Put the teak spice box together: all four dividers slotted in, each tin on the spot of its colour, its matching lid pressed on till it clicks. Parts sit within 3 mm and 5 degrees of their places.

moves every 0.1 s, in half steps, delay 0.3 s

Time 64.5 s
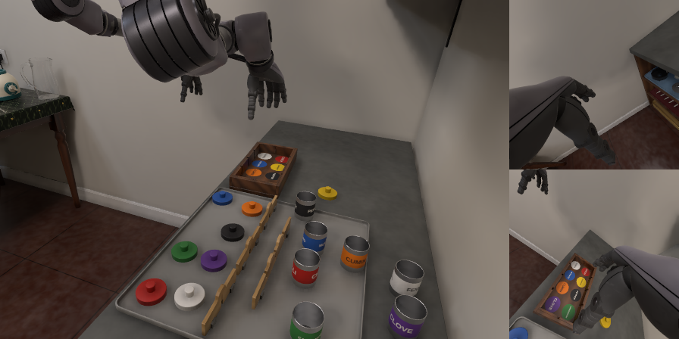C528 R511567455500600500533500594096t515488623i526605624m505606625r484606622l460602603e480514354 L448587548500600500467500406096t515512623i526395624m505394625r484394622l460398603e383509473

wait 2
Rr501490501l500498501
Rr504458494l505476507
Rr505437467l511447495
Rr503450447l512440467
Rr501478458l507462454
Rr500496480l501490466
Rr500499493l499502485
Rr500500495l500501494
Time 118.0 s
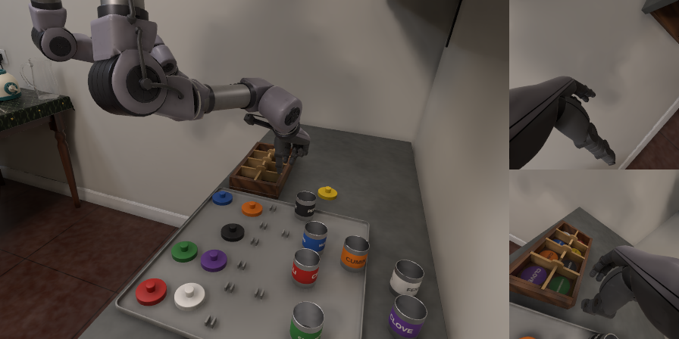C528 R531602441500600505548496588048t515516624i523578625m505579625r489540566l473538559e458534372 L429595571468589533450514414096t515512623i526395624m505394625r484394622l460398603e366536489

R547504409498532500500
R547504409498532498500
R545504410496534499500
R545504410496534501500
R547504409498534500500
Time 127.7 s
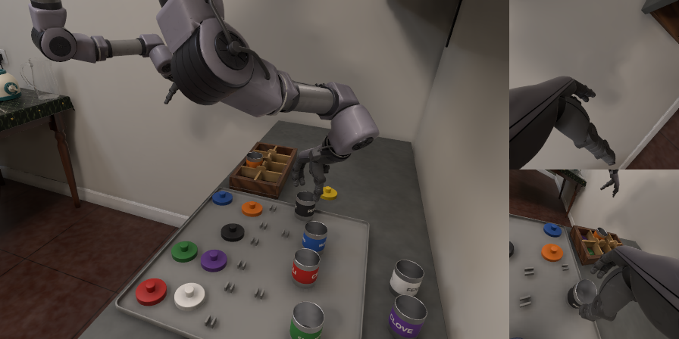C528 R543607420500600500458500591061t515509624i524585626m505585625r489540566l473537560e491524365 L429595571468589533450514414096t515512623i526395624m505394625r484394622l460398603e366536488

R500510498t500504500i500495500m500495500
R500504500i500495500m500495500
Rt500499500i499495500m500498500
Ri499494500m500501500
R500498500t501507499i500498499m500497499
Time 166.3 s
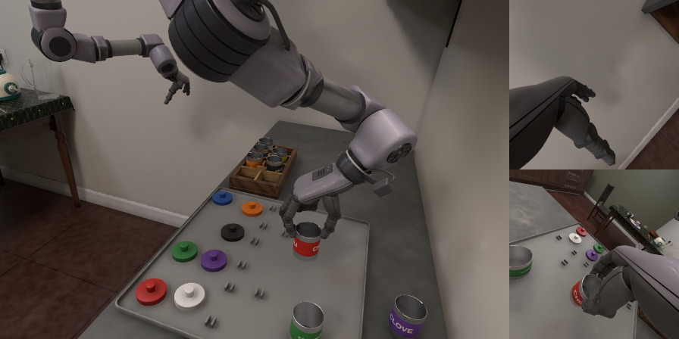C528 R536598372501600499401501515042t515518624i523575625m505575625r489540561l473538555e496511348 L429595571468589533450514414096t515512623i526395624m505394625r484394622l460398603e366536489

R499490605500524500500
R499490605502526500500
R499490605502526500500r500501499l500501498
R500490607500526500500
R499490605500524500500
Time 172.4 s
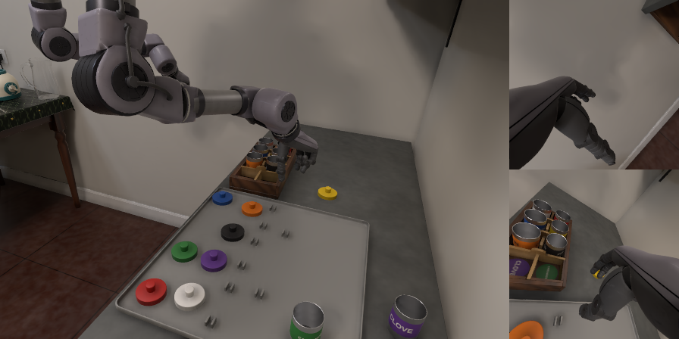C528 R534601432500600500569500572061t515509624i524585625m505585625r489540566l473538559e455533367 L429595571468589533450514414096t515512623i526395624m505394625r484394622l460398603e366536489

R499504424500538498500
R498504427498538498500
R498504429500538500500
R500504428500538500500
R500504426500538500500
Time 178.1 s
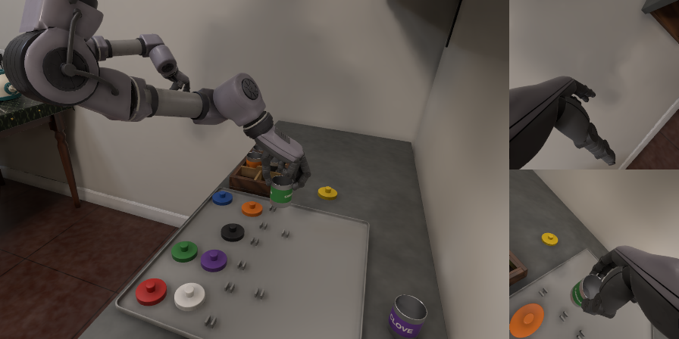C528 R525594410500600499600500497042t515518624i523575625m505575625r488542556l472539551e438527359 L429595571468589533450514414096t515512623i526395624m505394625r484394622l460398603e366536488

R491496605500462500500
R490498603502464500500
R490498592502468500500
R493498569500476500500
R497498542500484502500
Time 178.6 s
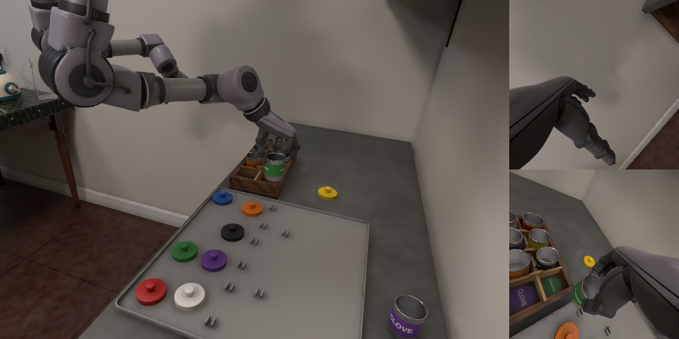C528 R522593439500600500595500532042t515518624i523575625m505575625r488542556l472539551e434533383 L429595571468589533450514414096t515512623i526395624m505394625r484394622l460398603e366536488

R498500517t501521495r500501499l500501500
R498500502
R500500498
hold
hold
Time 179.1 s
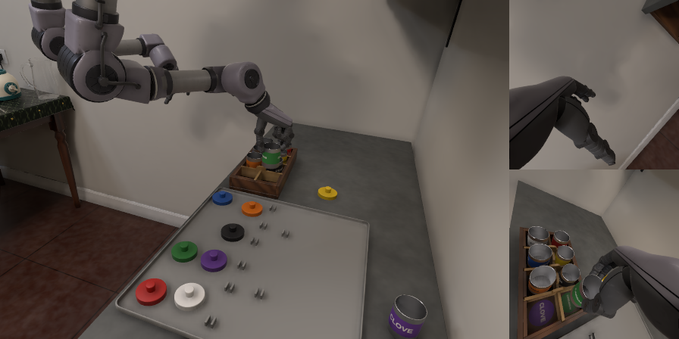C528 R521593453500600500588500547042t515518624i523575625m505575625r488542556l472540551e434535395 L429595571468589533450514414096t515512623i526395624m505394625r484394622l460398603e366536488

R498520498
R496542499
R498552498
R500552500
R500546500
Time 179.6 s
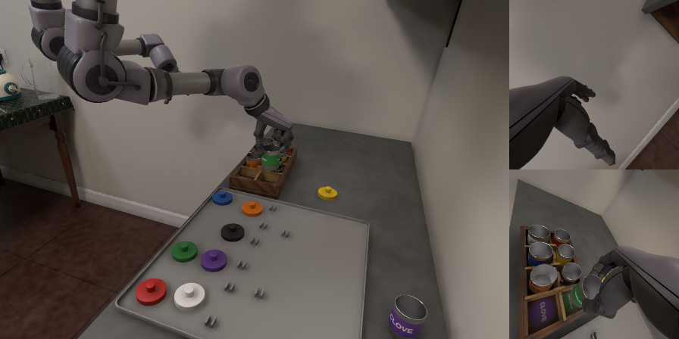C528 R520596452500600500588500547042t514518624i523574625m505575625r488543556l472540551e434535395 L429595571468589533450514414096t515512623i526395624m505394625r484394622l460398603e366536489

R500538500t501516497i499492498m500492498
R500530500t500506500i500497500m500497500
R500520500t500499500i500501500m500501500
R500510500
Ri500501500m500501500
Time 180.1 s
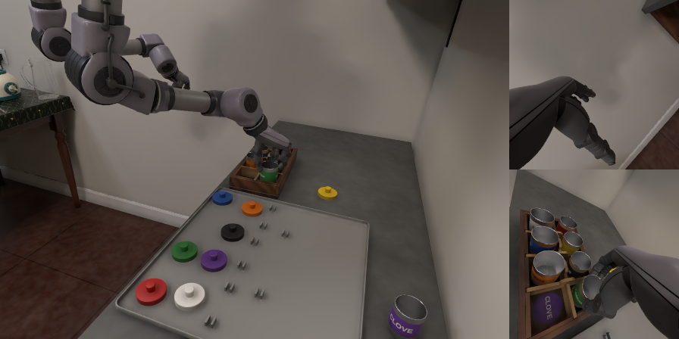C528 R520609452499600500588500547042t514518624i523574625m505575625r488543556l472540551e437536395 L429595571468589533450514414096t515512623i526395624m505394625r484394622l460398603e366536489

Rt501500500i500501500m500501500
Rt500498500i500503500m500503500
Rt500494500i501506500m500506500r500499503l500499502
R501484496t500495500m500505500r500497506l500499504
R504456491500502500500t501497500r500497507l500499504
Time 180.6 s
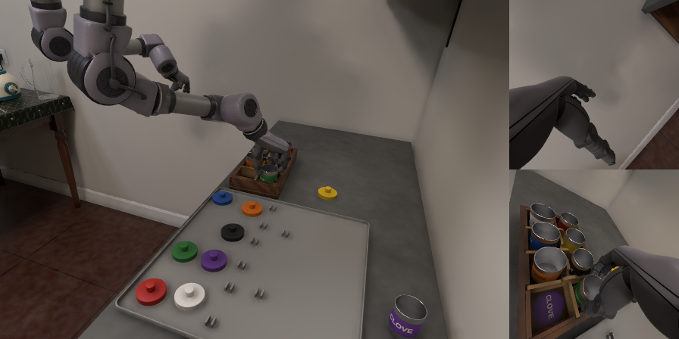C528 R520611452500600500588500547046t514516624i523576625m505577625r488543556l472540551e438536395 L429595571468589533450514414096t515512623i526395624m505394625r484394622l460398603e366536489

R512444473500510500500i500502500r500499506l500499505
R525454445500520500500t501498500i500503500m500502500r500500504l500499504
R538472422500528500500t500498500r500500503l500499504
R547492407500534500500m500502500
R548502405500536500500
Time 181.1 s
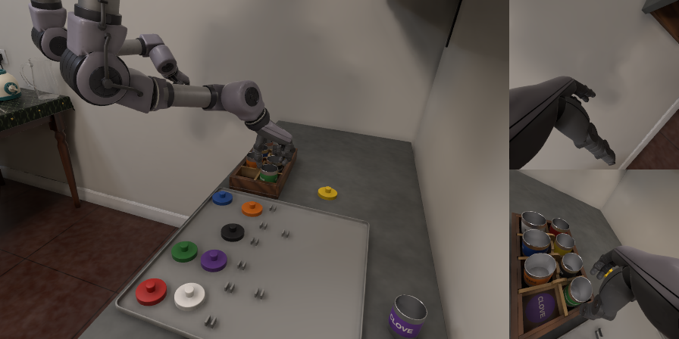C528 R522602448500600500591500542057t515510624i524583625m505583625r489540564l473539557e436535392 L429595572468589533450514414096t515512623i526395624m505394625r484394622l460398603e366536489

R549506401498536500500
R549506401498536500500
R547506401500536498500
R548506403500536498500
R547506401498536500500
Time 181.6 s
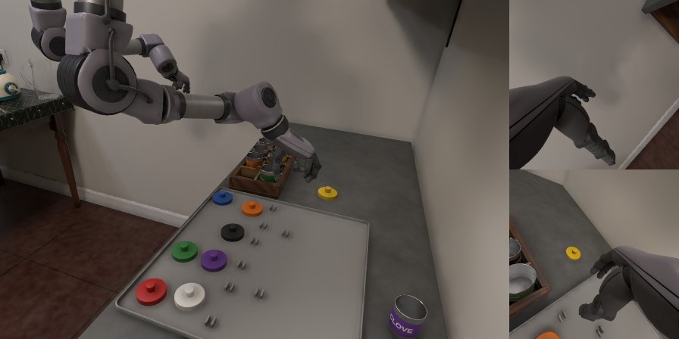C528 R535600422499600501599501511061t515509624i524585625m505585625r489540566l473538560e446534373 L429595571468589533450514414096t515512623i526395624m505394625r484394622l460398603e366536489

R549506401498536500500
R548506403500536500500
R547506401500538500500
R548506403498536498500
R548506403498536498500
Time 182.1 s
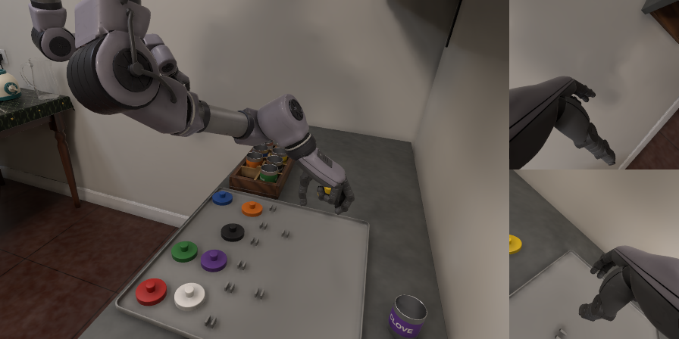C528 R549602395500600501597501476061t515509624i524585625m505585625r489540566l473538560e460528356 L429595571468589533450514414096t515512623i526395624m505394625r484394622l460398603e366536489

R549504401498536500500
R548504403500536500500
R548506403500536500500
R548506403498536500500
R548504403498536498500
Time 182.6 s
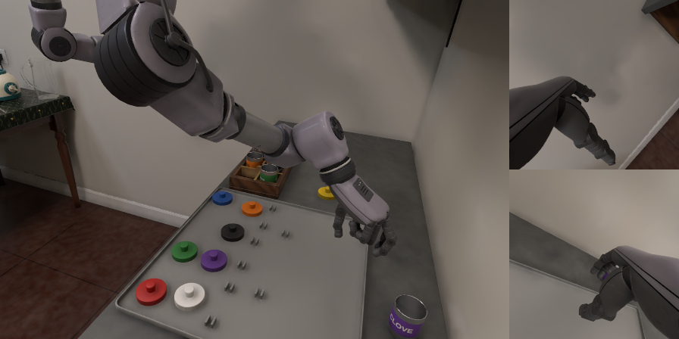C528 R562604367500600501583501444061t515509624i524585625m505585625r489540566l473538560e474520347 L429595571468589533450514414096t515512623i526395624m505394625r484394622l460398603e366536489

R542504415498532498500
R532504433498524500500
R520502461500514500500
R507500484500506500500
R499502496498502500500
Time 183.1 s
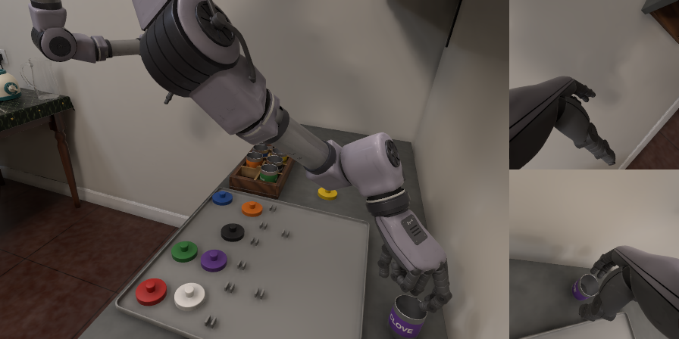C528 R574605342500600500561500421061t515509624i524585625m505585625r489540566l473538560e487516348 L429595571468589533450514414096t515512623i526395624m505394625r484394622l460398603e366536489

hold
hold
hold
R501512504
R501524504t500503500i500498500m500498500
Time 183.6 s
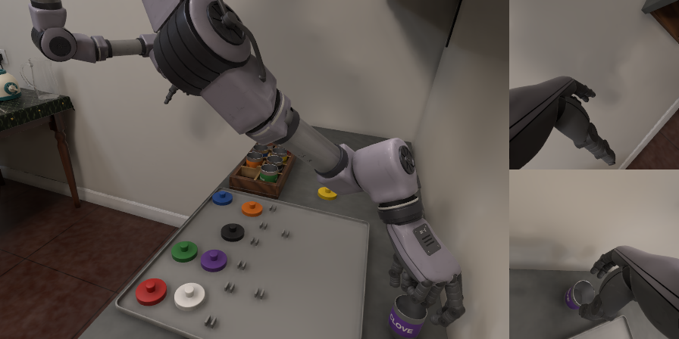C528 R576605339500600500557500418061t515509624i524585625m505585625r489540566l473538560e490516350 L429595571468589533450514414096t515512623i526395624m505394625r484394622l460398603e366536488

R501528504t500506500i499495500m500495500
R500526500
R500520500t500505500i500495500m500495500
R498516500t500504500i500495500m500495500
Rt500504500i500495500m500495500
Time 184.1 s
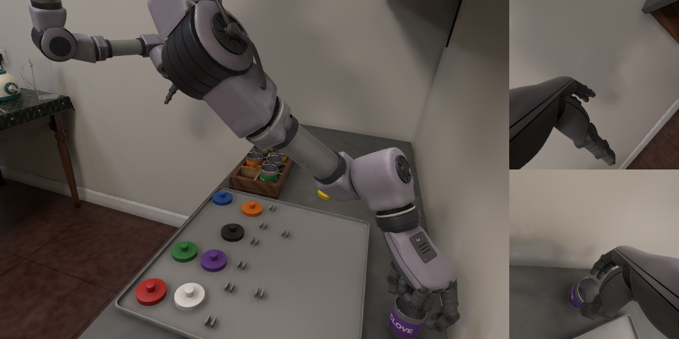C528 R576610339500600500557500418054t515512624i524581625m505582625r489540566l473538560e491519355 L429595571468589533450514414096t515512623i526395624m505394625r484394622l460398603e366536488

R500502500t500504500i500495500m500495500
Rt500502500i500499500m500499500
Rt501511499i500496500m500496499r500500498l500500498
R500496500t501520497i499492499m500493498r500500497
R500468500500498500500t502522495i499490498m500491497l500500497
R497440505500494500500t502522495i499488498m500488497r500500497
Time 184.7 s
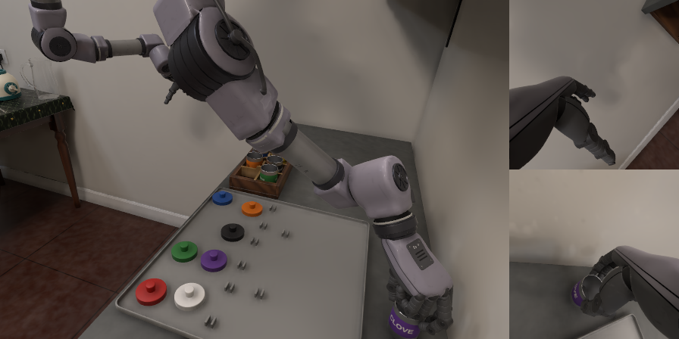C528 R576613339500600500557500418045t515516624i523576625m505576625r489540566l473538560e492521359 L429595571468589533450514414096t515512623i526395624m505394625r484394622l460398603e366536488

R486432522500482500500i499487498m500487497r500500497l500500498
R476440540500472500500l500500498
R468462550500466502500r500500497l500500498
R467484553502462502500
R469494552502462500500t502522495r500501497l500501498
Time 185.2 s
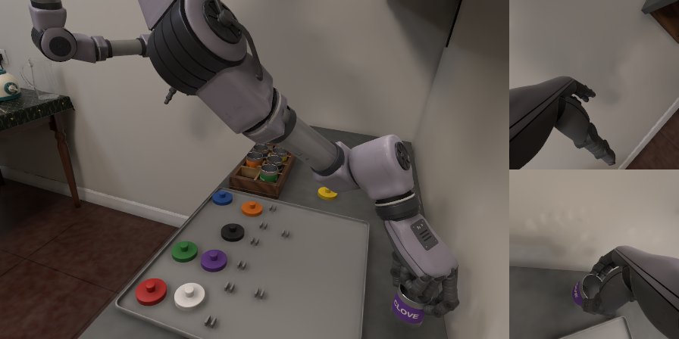C528 R575603341500600500562499422042t515519624i523575626m505576625r489540561l473538556e488514347 L429595571468589533450514414096t515512623i526395624m505394625r484394622l460398603e366536489

R468494550500462500500
R470494550500462502500
R471492552502462502500r500501499l500501498
R469492552502462500500
R468494550500462500500
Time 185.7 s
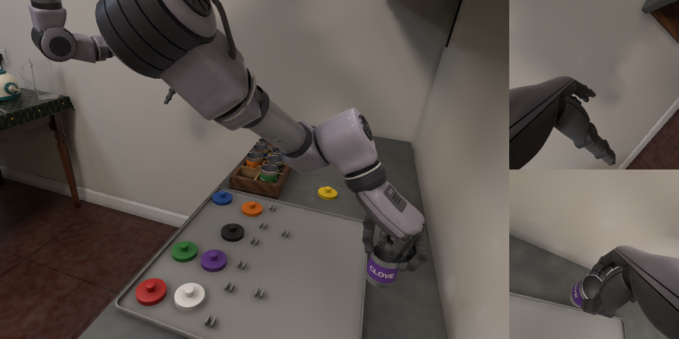C528 R566597355500600499585499448042t515518624i523575626m505575625r488541557l473539553e481508336 L429595571468589533450514414096t515512623i526395624m505394625r484394622l460398603e366536489

R468494550500462500500
R471494552502462502500
R470494550502464502500
R471492552500464500500
R468492550500462500500
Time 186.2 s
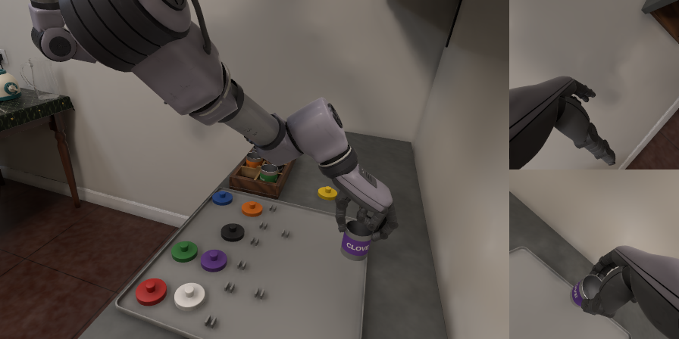C528 R558595369500600499598499482042t515518624i523575626m505575625r488542556l472540551e475506333 L429595571468589533450514414096t515512623i526395624m505394625r484394622l460398603e366536489

R470494548502462500500
R470494550502462500500
R469492552500464502500
R469492552500464502500
R471492552500462500500
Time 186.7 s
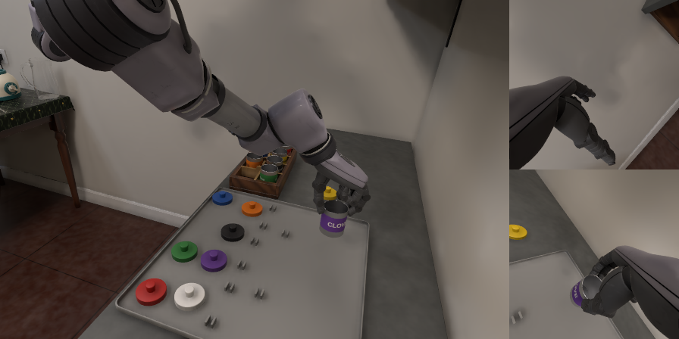C528 R550593382500600500599500514042t515518624i523575626m505575625r488542556l472540551e470506332 L429595571468589533450514414096t515512623i526395624m505394625r484394622l460398603e366536489

R470492550500462500500
R470492550502464502500
R470494550502462502500
R470494550500462500500
R470492550500464500500
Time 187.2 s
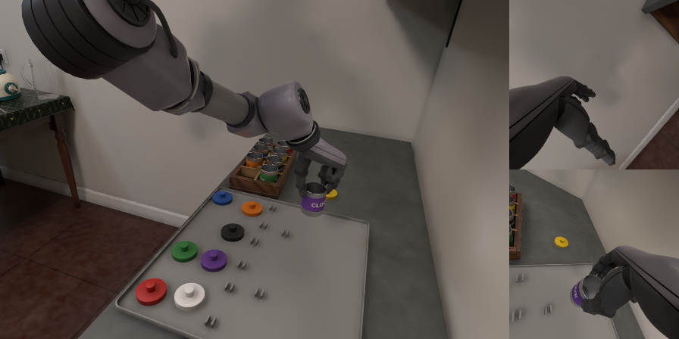C528 R541591397500600499586500551042t515518624i523575626m505575625r488542556l472540551e466509333 L429595571468589533450514414096t515512623i526395624m505394625r484394622l460398603e366536488

R469492552500462500500
R470492550500462500500
R470492550500462500500
R470492550500462502500
R470494550500462502500
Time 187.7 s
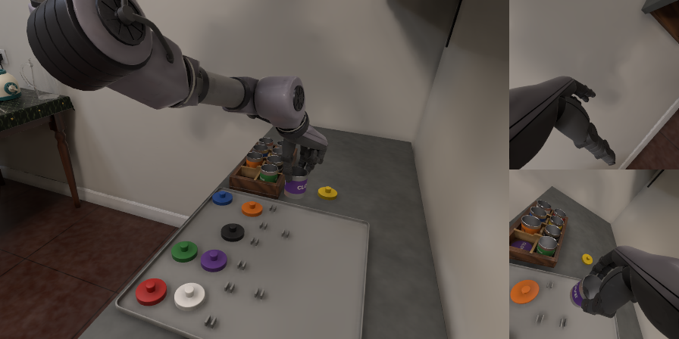C528 R532589412500600500563500578042t515518624i523575626m505575625r488542556l472540551e464514337 L429595571468589533450514414096t515512623i526395624m505394625r484394622l460398603e366536488

R471492552500462500500
R470492550500462500500
R468492550500462500500
R470492550500464502500
R471494552500462502500
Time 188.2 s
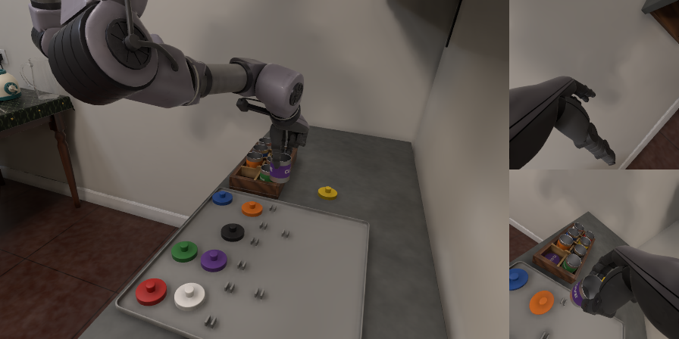C528 R524587425500600500532500595042t515518624i523575626m505575625r488542556l472540551e463521345 L429595571468589533450514414096t515512623i526395624m505394625r484394622l460398603e366536488

R470494550500462500500
R470492550500464500500
R471492552500464500500
R470492550498464500500
R470496550498462502500
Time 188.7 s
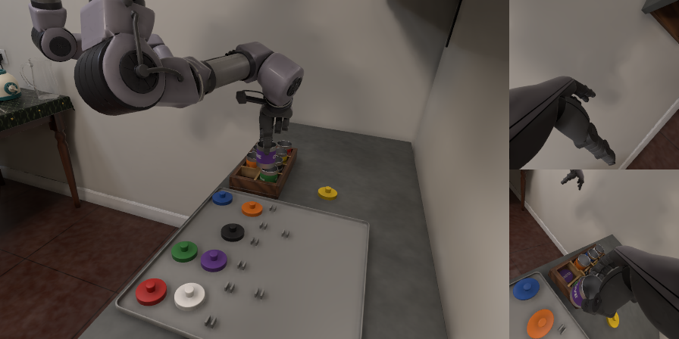C528 R515585439500600500496500600042t515518624i523575626m505575625r488542556l472540551e461529360 L429595571468589533450514414096t515512623i526395624m505394625r484394622l460398603e366536488

R472508547500464502500
R475524543500470500500
R484540528500480500500
R492546512
R498528500500498500500
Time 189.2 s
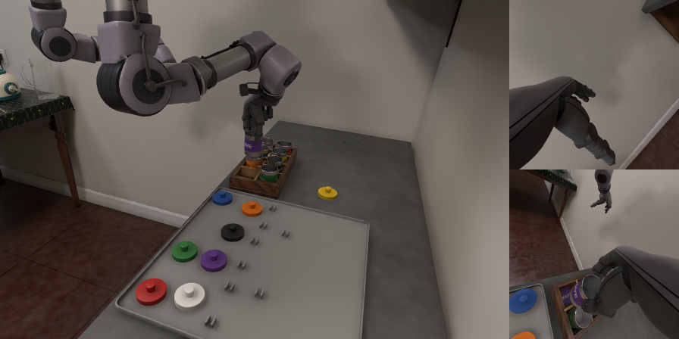C528 R508584452500600500465500593042t515518624i523575626m505575625r488542556l472540551e458536381 L429595571468589533450514414096t515512623i526395624m505394625r484394622l460398603e366536488

R500508500
hold
hold
R502520498
R501542496
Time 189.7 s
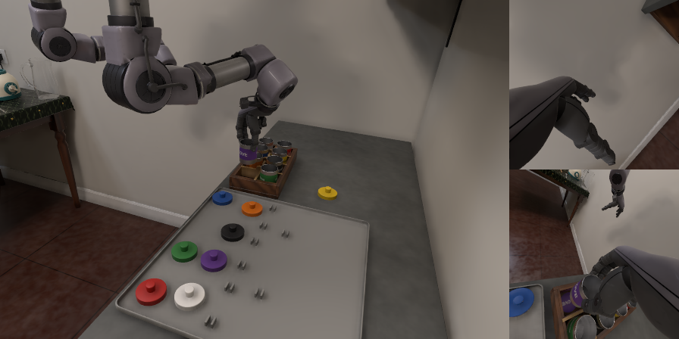C528 R505593457500600500453500588042t515518624i523575626m505575625r488542556l472540551e456537388 L429595571468589533450514414096t515512623i526395624m505394625r484394622l460398603e366536488

R502550498
R502550500
R500546500
R498540500t501517497i499491498m500491498r500501499
R500528500t500506499i500497499m500497499r500501500
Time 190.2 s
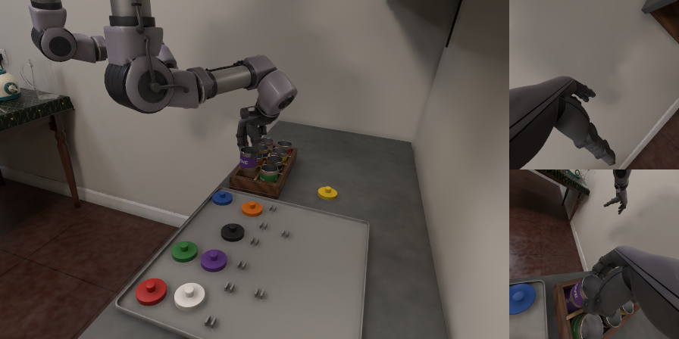C528 R505600457500600500453500588042t515518624i523575626m505575625r488542556l472540551e457538389 L429595571468589533450514414096t515512623i526395624m505394625r484394622l460398603e366536489

R500518500t500499500i500501500m500501500r500499500
R500510500r500499501
Ri500501500m500501500
R500500500t501500500i500501500m500501500
Rt500498500i500503500m500503500
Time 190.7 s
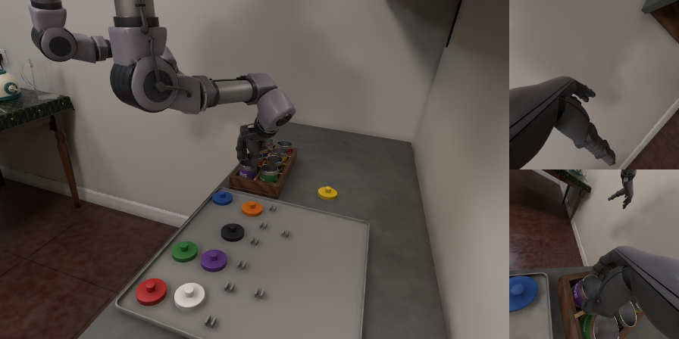C528 R505610457500600500453500588044t515517624i523575625m505576626r488542556l472540551e458538391 L429595571468589533450514414096t515512623i526395624m505394625r484394622l460398603e366536488

Rt500494500i501507500m500506500r500499502l500499502
R499484496500502500500t500494500r500499505l500499504
R500458490t500501500i500499500m500499500r500499508l500498507
R497452470500508500500t500507500i499493500m500493500r500499507l500499506
R494464444500516500500t500511500i499490500m500490500
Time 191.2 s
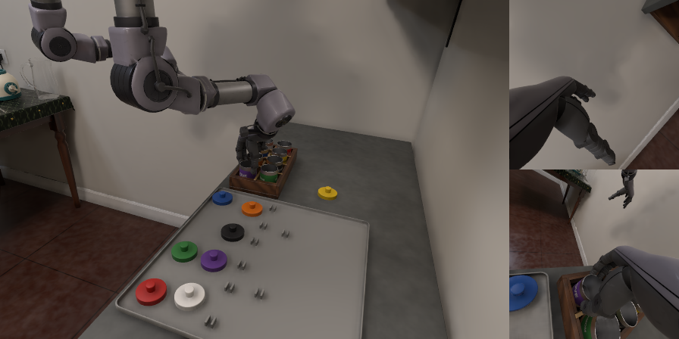C528 R505610457500600500453500588051t515514624i523580626m505580626r488541557l472539552e458538391 L429595571468589533450514414096t515512623i526395624m505394625r484394622l460398603e366536489

R488488419500522500500t500512500i499489500m500489500l500500502
R487510405500526500500t500504500i499494500m500494500
R488522400500528500500t500503500i500495500m500496500
R488524402500528500500m500498499
R487526398500528500500t501509498i500494498m500495498r500500499l500500499
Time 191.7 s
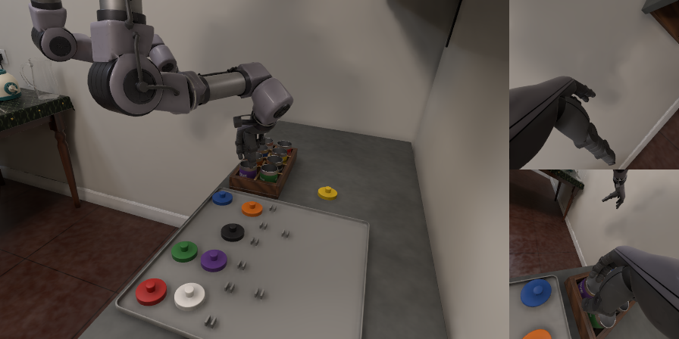C528 R504601448501600500461500592040t515519625i523574626m505574626r489540566l473538559e454535375 L429595571468589533450514414096t515512623i526395624m505394625r484394622l460398603e366536489

R486526401500528500500t500502500i500500499m500499500r500500501l500500499
R488526400500528500500i500501500l500499500
R488526402500528500500r500500501l500500501
R489522414500524500500t500499500
R492516436500518500500
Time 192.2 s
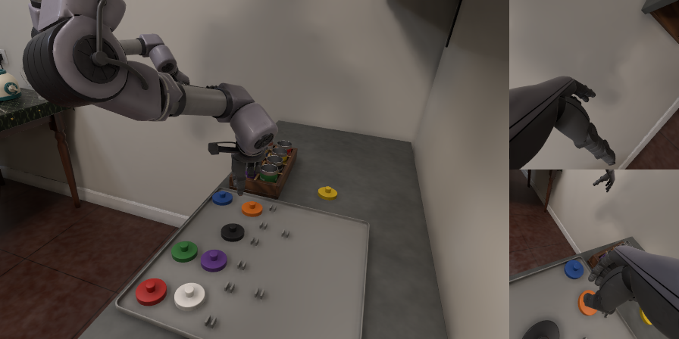C528 R500608418500600500489500599023t515528624i522565624m505566624r489540566l473538559e452522347 L429595571468589533450514414096t515512623i526395624m505394625r484394622l460398603e366536489

R496508464500510500500
hold
R500502498
hold
hold
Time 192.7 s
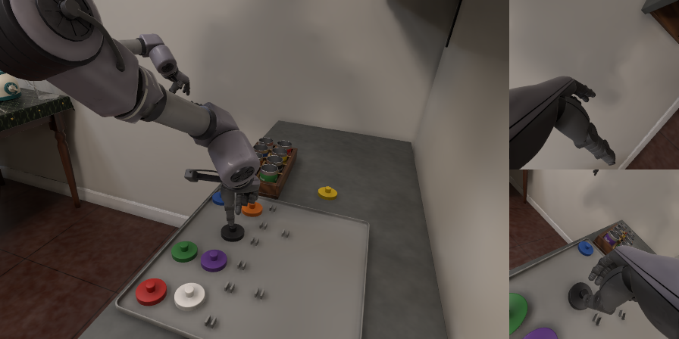C528 R498613398500600500509500600027t515526624i522568625m505567625r489540567l473538560e452511334 L429595571468589533450514414096t515512623i526395624m505394625r484394622l460398603e366536489

R498508500
R498520500m500499500
R500526502t500504500i500497500m500496500
R502526502t500505500i500496500m500495500
R500522500i500495500m500495500
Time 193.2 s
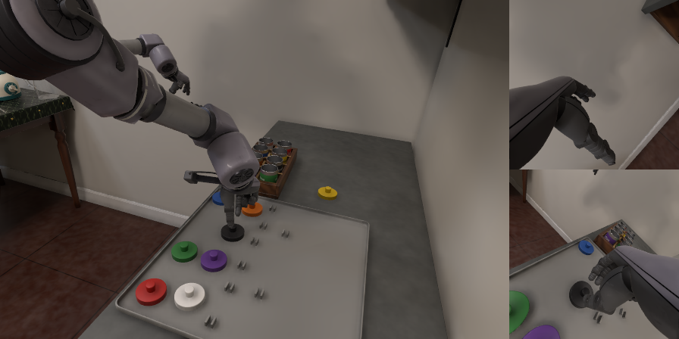C528 R498613398500600500509500600027t515526624i522568625m505567625r489540567l473538560e452511335 L429595571468589533450514414096t515512623i526395624m505394625r484394622l460398603e366536489

R500516500t500504500i500495500m500495500
R500510500t500504500i500495500m500495500
R500504500t500504500i500495500m500495500
Rt500504500i500495500m500499500
Rt499500500i500495500
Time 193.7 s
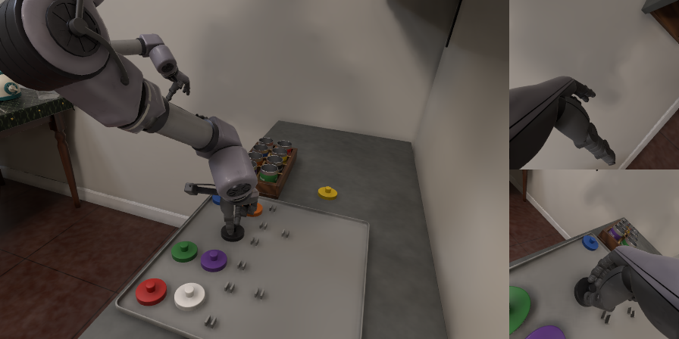C528 R498620398500600500509500600016t515531624i522562625m505561625r489540567l473538560e452515339 L429595571468589533450514414096t515512623i526395624m505394625r484394622l460398603e366536488

Rt500508498i500497499m500496498r500500499l500500499
Rt502518494i499492497m500490496r500500497l500500497
Rt503528488i499488494m500486493
R500484502t503528488i499487494m500486493r500500497l500500497
R503454505t503528488i499486494m500486493r500500497l500500498
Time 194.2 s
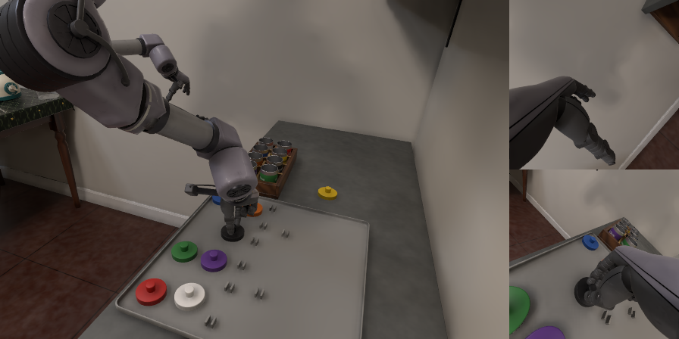C528 R498620398500600500509500600011t515532625i521558626m505558625r489540566l473538559e452515339 L429595571468589533450514414096t515512623i526395624m505394625r484394622l460398603e366536489

R509432521t503527489r500500497l500500498
R518426543m500485493r500500497l500500498
R526438568r500500497l500500498
R533460585
R538474596r500501498l500501498
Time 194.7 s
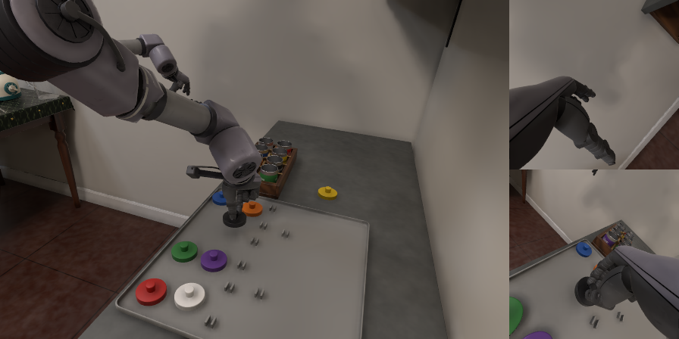C528 R499609401500600500509500600008t515535624i521558625m505558625r489540561l473538555e452511335 L429595571468589533450514414096t515512623i526395624m505394625r484394622l460398603e366536489

R538482596
R538484596
R536484596r500501498l500501499
R537484598
R539484598
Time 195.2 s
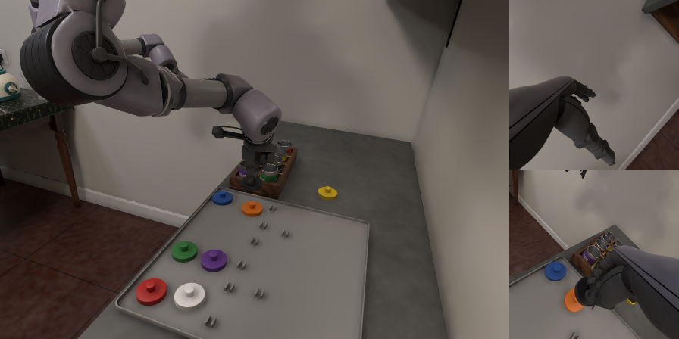C528 R508600425500600500509500600008t515535624i521558625m505558625r488541558l473538552e452522348 L429595571468589533450514414096t515512623i526395624m505394625r484394622l460398603e366536488

R538484594r500502499l500501499
R538484594
R534492589
R530504579
R523520554
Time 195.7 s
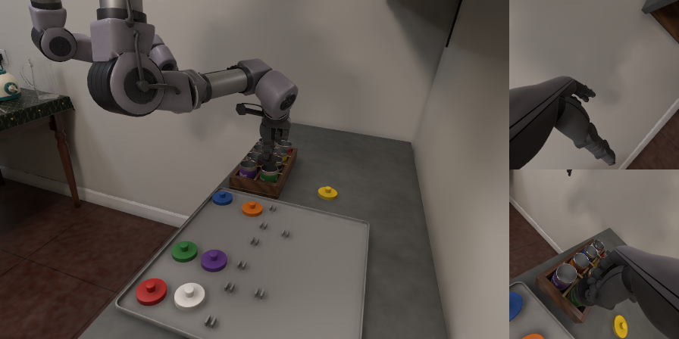C528 R519596452499600500509500600008t515535624i521558625m505558625r488543555l472540551e456535376 L429595571468589533450514414096t515512623i526395624m505394625r484394622l460398603e366536488

R512536528
R504532509
R500514502
hold
R500500498
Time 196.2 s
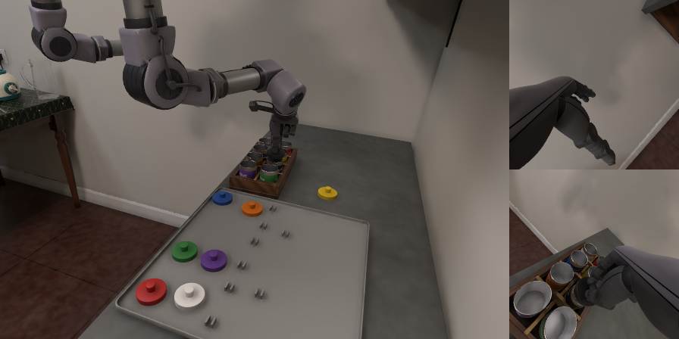C528 R525601467499600500508500600008t515535624i521558625m505558625r488543555l472540551e462538396 L429595571468589533450514414096t515512623i526395624m505394625r484394622l460398603e366536488

hold
hold
R500508500
R498518498
R498522498
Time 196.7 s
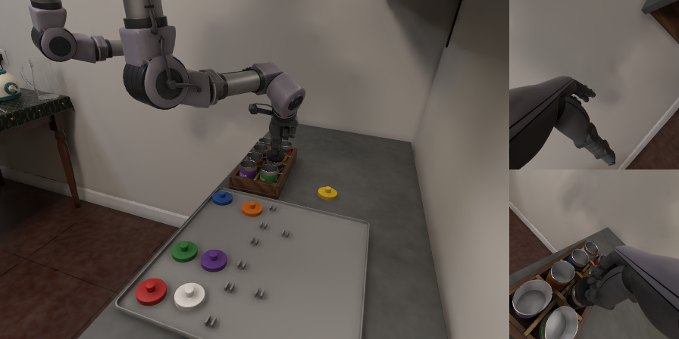C528 R525601467500600500509500600008t515535624i521558625m505558625r488543555l472540551e462538396 L429595571468589533450514414096t515512623i526395624m505394625r484394622l460398603e366536489

R497520497
R497520497
R494522493
R492522494
R492522494
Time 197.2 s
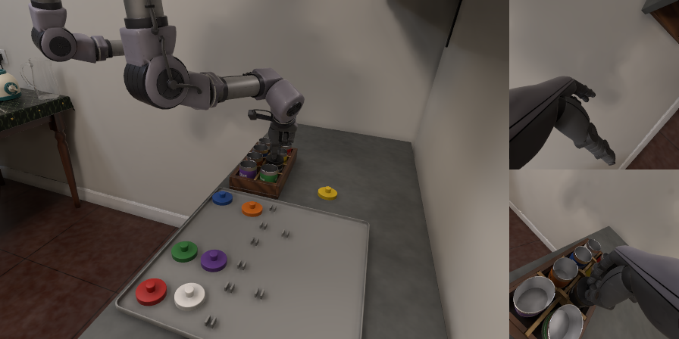C528 R525605467500600500509500600008t515534624i521557625m505557625r488543555l472540551e462538397 L429595571468589533450514414096t515512623i526395624m505394625r484394622l460398603e366536489

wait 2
R497510497500500500500
R500500500t502521492i499490496m500489495
R500498502t501507498i500496499m500496499
Rt500499500i500501500m500500499
Rm500501500
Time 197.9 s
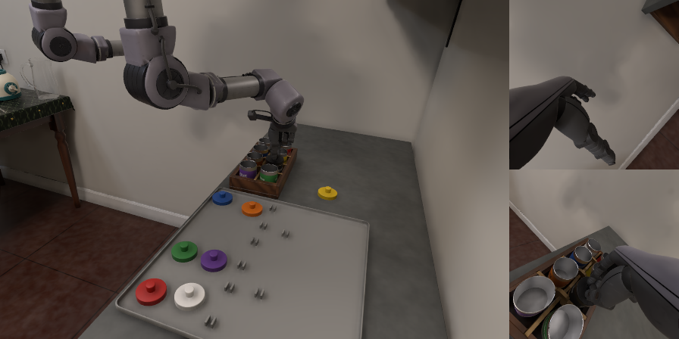C528 R525605467500600500509500600008t515534624i521558625m505557625r488543555l472540551e462538397 L429595571468589533450514414096t515512623i526395624m505394625r484394622l460398603e366536488

Ri500501500
Rt500500499m500501500
Rt500498500i500503500m500503500
Rt500494500i501507500m500508500r500499503l500499502
Rm500507499r500499505l500499504
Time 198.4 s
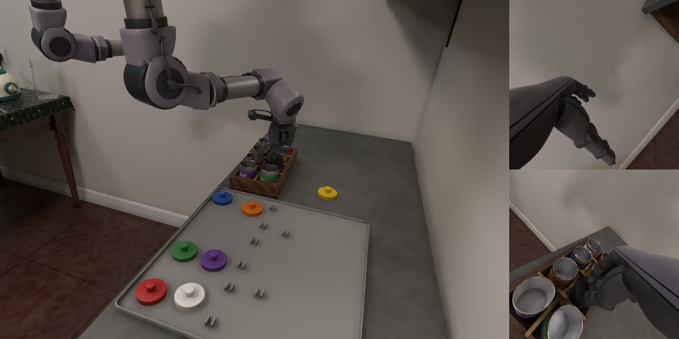C528 R525605467500600500509500600012t515532624i522560625m505559626r488543555l472540551e462538397 L429595571468589533450514414096t515512623i526395624m505394625r484394622l460398603e366536489

Rt500497500m500504500r500499505l500499504
Ri500501500r500499505l500499505
R500498500r500499505l500499504
R500494500r500499504l500499504
R503474497r500499503
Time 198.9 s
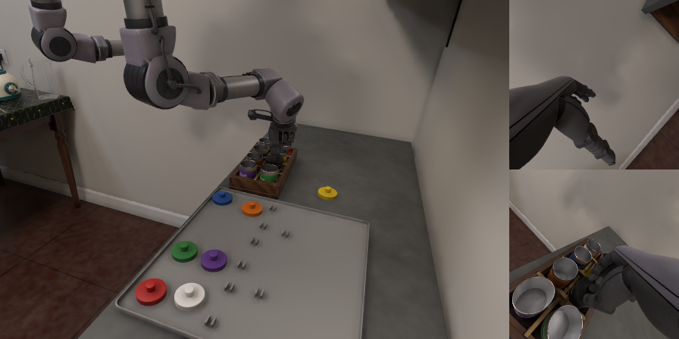C528 R525605467500600500509500600025t515527624i522566625m505567625r488542560l473539555e462538397 L429595571468589533450514414096t515512623i526395624m505394625r484394622l460398603e366536489

R513456493500502500500t500499500i500501500m500501500r500499502
R533458484500504500500
R552474474500506500500
R570490466500510500500i500501500
R581504461500512500500
